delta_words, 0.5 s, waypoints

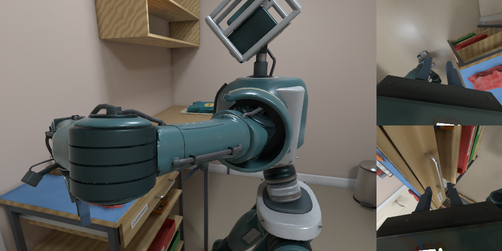R -34 529 1018, -73 63 -28, 68 72 -16, 37. L -255 348 470, 0 100 1, -56 -1 83, 34. Base. Camera 1303, -1 27 96, 100 2 0

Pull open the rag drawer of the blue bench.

R left 35 down 38 near 11 tipnear 1 cw 2 L right 0 B500500500
